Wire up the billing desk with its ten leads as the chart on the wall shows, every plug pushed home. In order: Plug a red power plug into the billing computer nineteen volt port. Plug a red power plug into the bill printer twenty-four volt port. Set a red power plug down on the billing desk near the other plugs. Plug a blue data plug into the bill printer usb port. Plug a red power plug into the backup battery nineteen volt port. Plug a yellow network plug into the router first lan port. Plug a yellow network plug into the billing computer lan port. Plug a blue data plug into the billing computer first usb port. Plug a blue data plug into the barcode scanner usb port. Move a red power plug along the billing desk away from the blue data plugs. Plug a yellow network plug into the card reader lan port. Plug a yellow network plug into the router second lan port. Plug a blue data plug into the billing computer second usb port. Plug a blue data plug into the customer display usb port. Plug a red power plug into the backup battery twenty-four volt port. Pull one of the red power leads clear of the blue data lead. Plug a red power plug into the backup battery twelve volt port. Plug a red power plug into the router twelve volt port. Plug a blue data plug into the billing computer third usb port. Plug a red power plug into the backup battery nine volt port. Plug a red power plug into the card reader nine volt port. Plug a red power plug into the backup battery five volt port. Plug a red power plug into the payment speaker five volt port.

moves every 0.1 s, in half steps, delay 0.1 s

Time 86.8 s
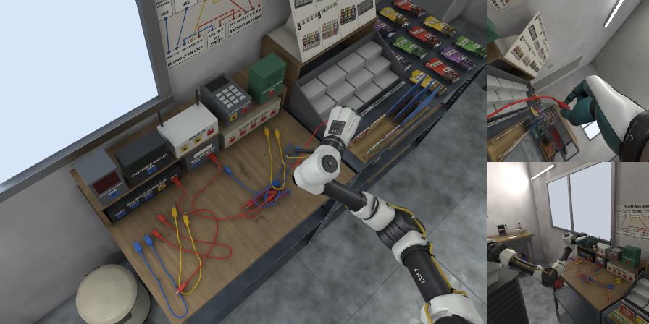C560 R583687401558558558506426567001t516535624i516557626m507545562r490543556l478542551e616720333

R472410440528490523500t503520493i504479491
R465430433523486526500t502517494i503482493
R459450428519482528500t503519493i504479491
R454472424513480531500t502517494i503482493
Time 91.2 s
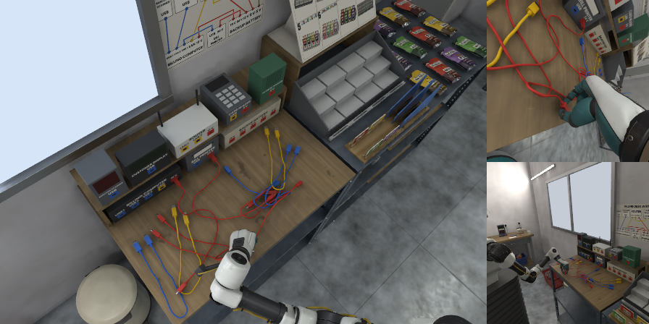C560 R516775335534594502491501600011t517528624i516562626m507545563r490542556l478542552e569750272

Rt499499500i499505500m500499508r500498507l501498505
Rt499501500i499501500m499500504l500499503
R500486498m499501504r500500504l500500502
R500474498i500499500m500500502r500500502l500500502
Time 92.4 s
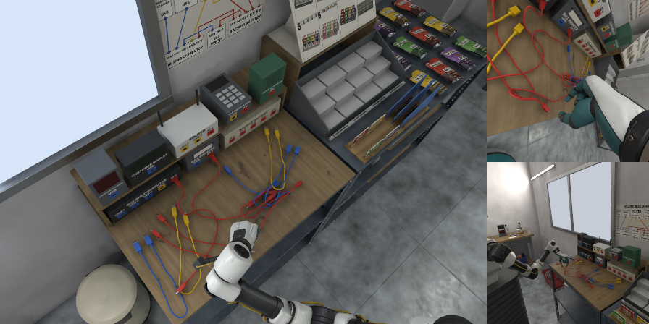C560 R516756335534594502491501600014t515527624i515567626m506544574r490541566l479539559e564746274

hold
hold
hold
B502501500
B507502500
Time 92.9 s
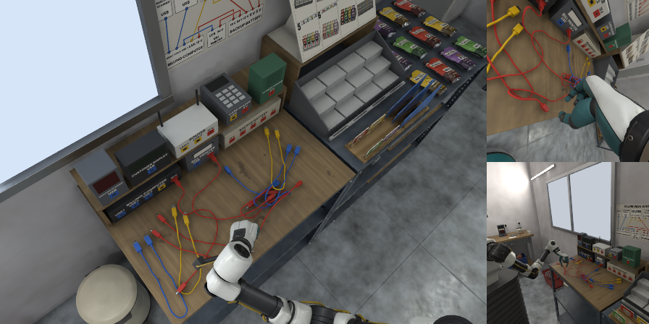C560 R516756335534594502491501600014t515527624i515567626m506544574r490541566l478539559e563745274

B516505500
B524507500
B531509499
B537511499
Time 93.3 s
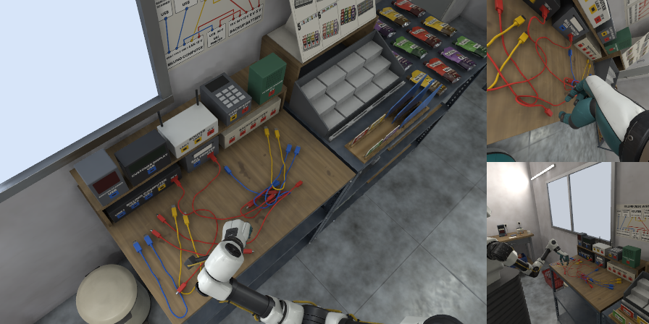C560 R506756335534594502491501600014t515527624i515567626m506544574r490541566l478539559e554745275

B542513499
B545514500
B546514500
B546514499
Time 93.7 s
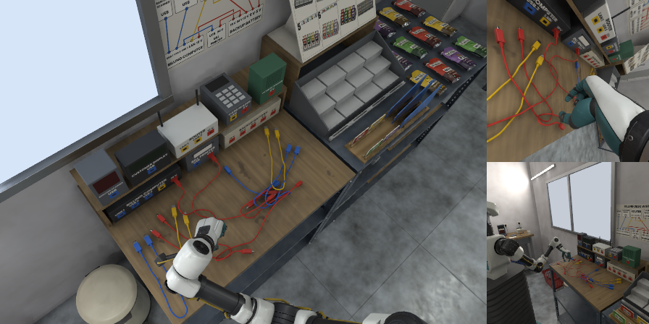C560 R487756337534594502491501600014t515527624i515567626m506544574r490541566l478539559e534745276

B544513499
B540512499
B535511500
B529509500
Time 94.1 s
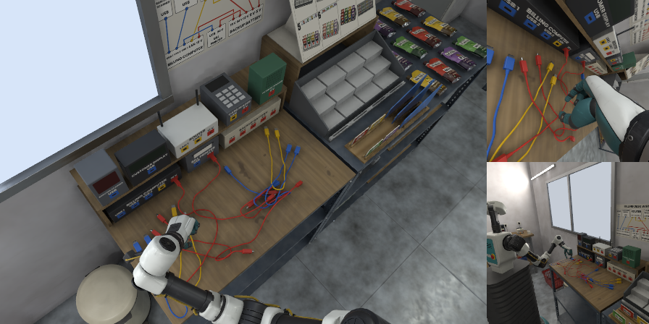C560 R469756339534594502491501600014t515527624i515567626m506544574r490541566l478539559e517746278

B521506500
B513504499
hold
hold
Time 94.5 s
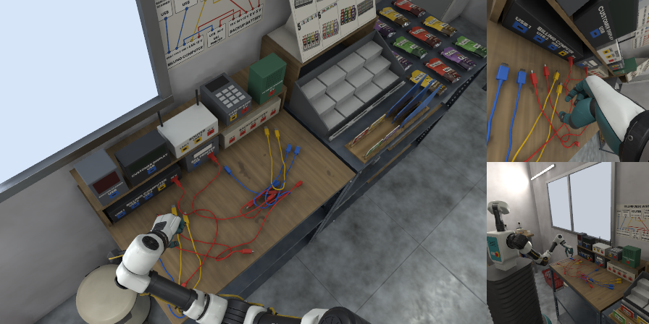C560 R462756339534594502491501600014t515527624i515567626m506544574r490541566l478539559e510746278

R504496500t500501500
R512496515500502502500
R523494534500504504500
R542492554501510508500
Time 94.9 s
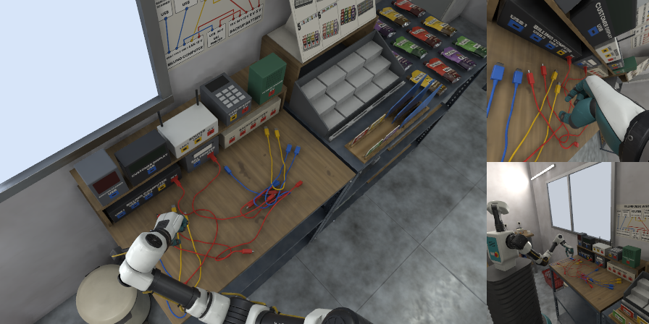C560 R465755342533594501493501600013t516527624i515567626m506544574r490541566l478539559e512746282

R553490567499514514500
R562488574500520520500
R564488576503526526500
R566488578505528528500
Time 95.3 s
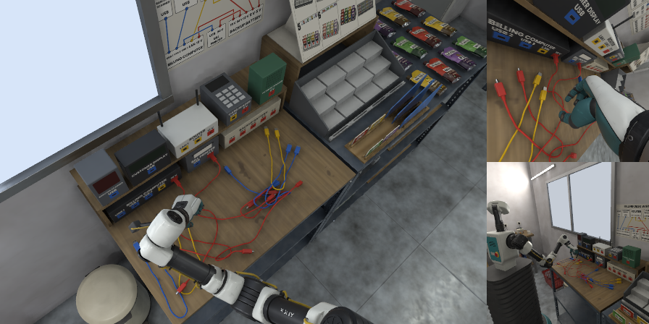C560 R475755355522597498504501600013t516528624i515567626m506544574r490541566l478539559e519747292

R562488576505528526500
R559490573505528526500
R559492573507528527500
R557492569509528525500
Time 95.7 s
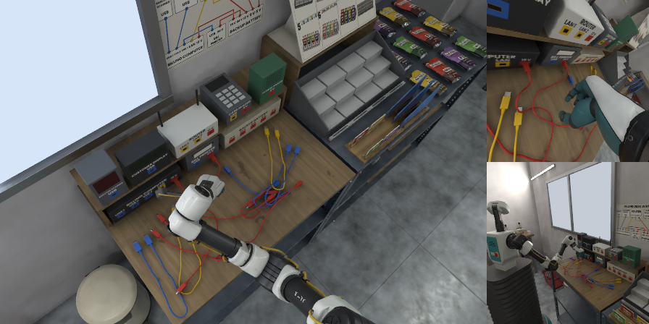C560 R488754374501600499526501597013t516528624i515567626m506544574r490541566l478539559e541745313

R554494563511528525500
R550496557511528525500
R546498554513528525500
R541500548514528525500
